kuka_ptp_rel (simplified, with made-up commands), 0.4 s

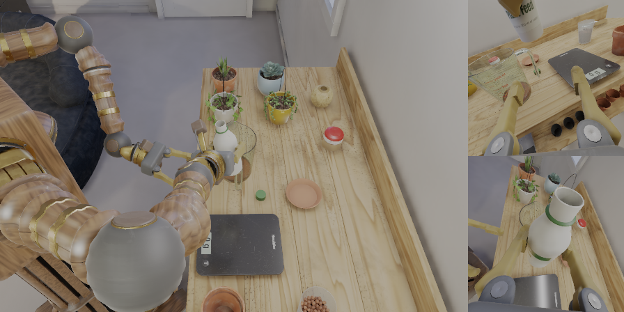R joints 168 62 -16 137 -24 20 -67, 441 -304 1087, 78 37 -51, 52 -84 18, 51. L joints 91 -10 44 102 -31 55 -43, 378 -221 972, 43 -88 -20, -90 -44 1, 85. Torso joints 481. Camera 74 -686 1710, 45 44 -78, 70 -72 0

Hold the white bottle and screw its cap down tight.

R: PTP_REL {A1 2.11, A2 15.21, A3 -9.48, A4 -2.09, A5 -16.88, A6 -5.92, A7 5.15}
R: GRIP(46.1)
L: PTP_REL {A1 -2.56, A2 0.33, A3 -0.04, A4 -3.10, A5 -7.41, A6 -0.14, A7 2.74}
